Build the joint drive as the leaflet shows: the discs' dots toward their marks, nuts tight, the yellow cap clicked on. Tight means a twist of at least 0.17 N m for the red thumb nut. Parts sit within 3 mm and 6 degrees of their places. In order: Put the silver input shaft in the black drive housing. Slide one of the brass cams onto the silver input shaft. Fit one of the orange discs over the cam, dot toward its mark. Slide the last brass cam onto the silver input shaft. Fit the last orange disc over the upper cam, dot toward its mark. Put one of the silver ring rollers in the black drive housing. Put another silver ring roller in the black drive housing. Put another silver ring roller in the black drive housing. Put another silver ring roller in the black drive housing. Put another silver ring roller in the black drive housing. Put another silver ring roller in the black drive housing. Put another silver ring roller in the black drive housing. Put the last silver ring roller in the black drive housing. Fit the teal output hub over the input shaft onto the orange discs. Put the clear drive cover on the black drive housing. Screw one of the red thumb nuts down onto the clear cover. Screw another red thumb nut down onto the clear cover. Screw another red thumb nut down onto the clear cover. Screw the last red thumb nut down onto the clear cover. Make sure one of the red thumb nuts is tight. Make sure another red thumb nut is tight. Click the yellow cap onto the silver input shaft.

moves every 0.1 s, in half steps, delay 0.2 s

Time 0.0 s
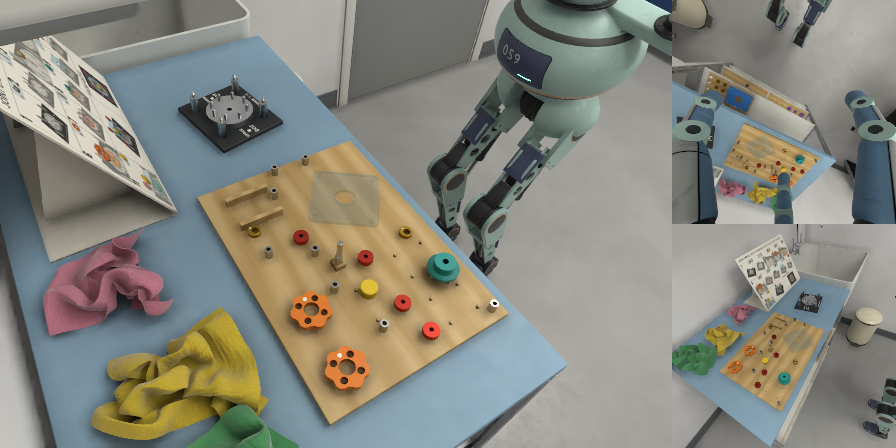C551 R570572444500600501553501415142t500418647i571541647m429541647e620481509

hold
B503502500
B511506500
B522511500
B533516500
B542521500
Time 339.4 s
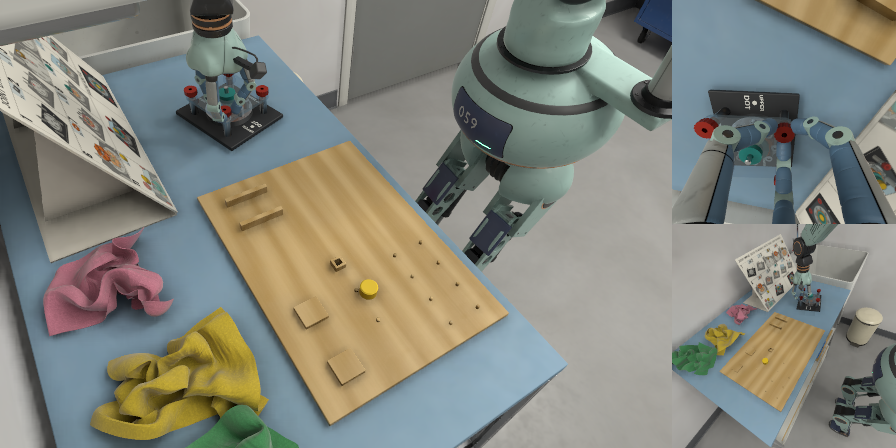C551 R455637426500600501404501471019t500483647i515509647m485509646e520518436

R500500500500620500500
R501500502500620500500t500508497i490494495m508494496
R501500502500622500500
R501500502500622500500
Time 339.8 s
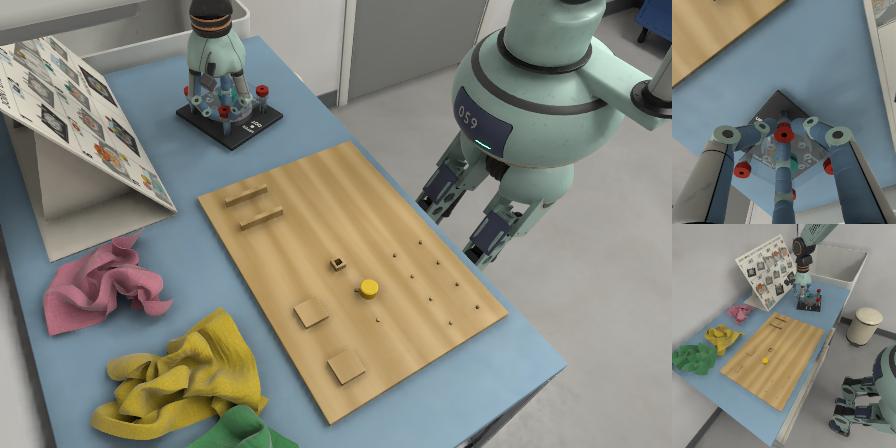C551 R455637426501600501417500556019t500483647i514509647m484508646e520518436

R501500502500620500500
R501500502500620500500
R500500500500620500500
R500500500500620500500
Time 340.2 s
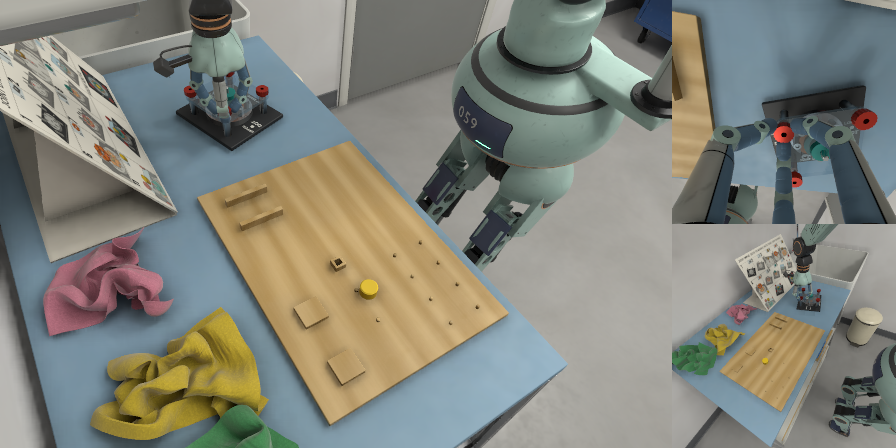C551 R454637426501600500493500600019t500483647i515508647m485508646e520518436

R500500500502618499500
R500500500502596499500
R500500500500570500500
R502500499500540500500
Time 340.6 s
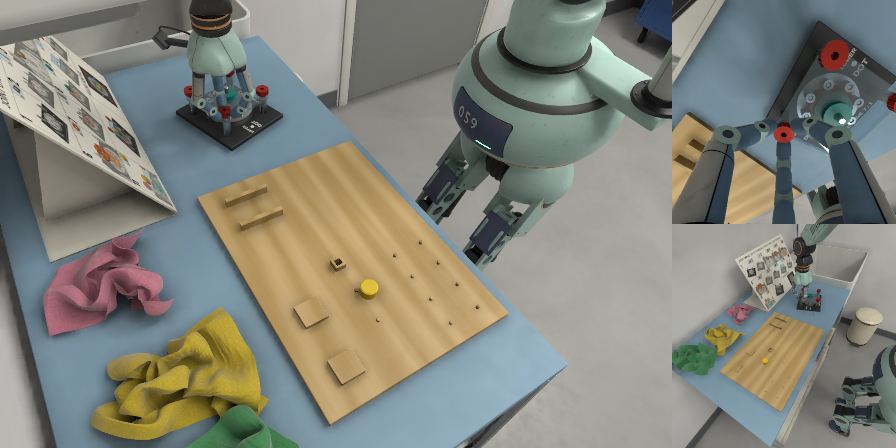C551 R454637426501600500573499568019t500483647i515508647m485509646e520518436

hold
R500500500500502500500
hold
Rt500507497i493496497m506495497
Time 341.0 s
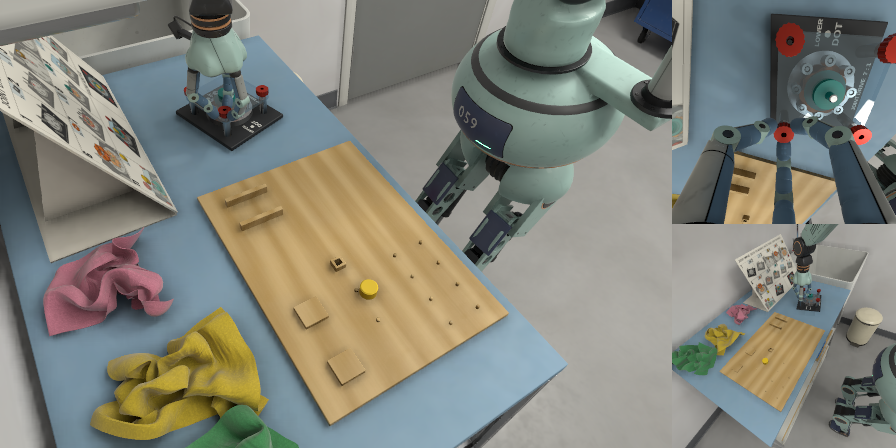C551 R454637426501600500591499540019t500483647i515508647m485509646e520518436

R500500500500498500500t500502499i498499499m502498499
R500500500500496500500t500499500i501501500m499501500
R500500500500484500500t500497500i503502500m497502500
R500500500500466500500t500496500i504502500m496502500
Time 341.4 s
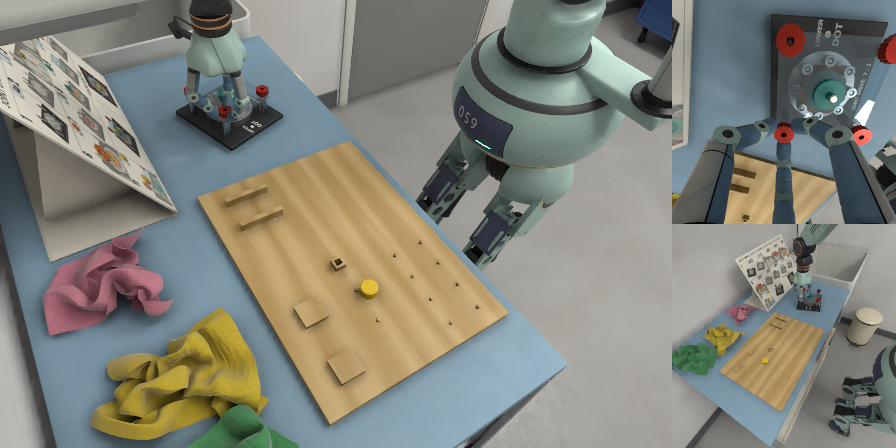C551 R454637426500600500591499541020t500482647i515509647m484509646e520518436

R500500500500430500500
R500500500500398500500t500497500m499500500
R500500500500384500500m500501500
R500500500500382500500
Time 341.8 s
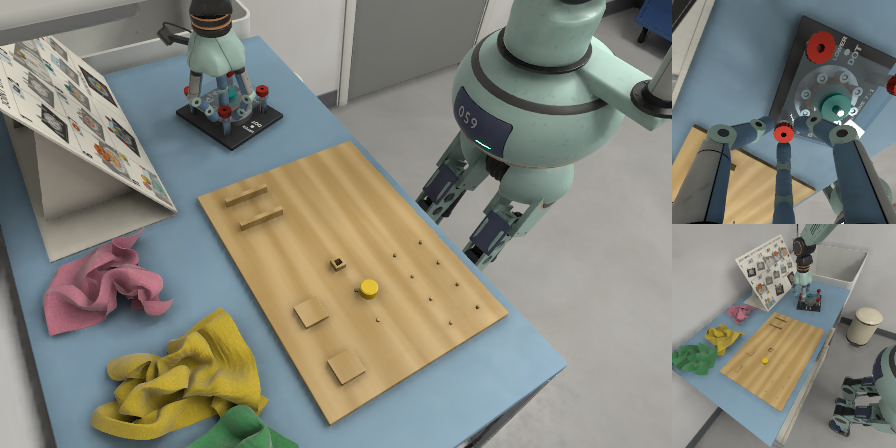C551 R454637426501600500569499572028t500478647i519511647m480511646e520518436

R500500500500378500500
R500500500500380500500t500501499
R500500500500380500500
R500500500500380500500
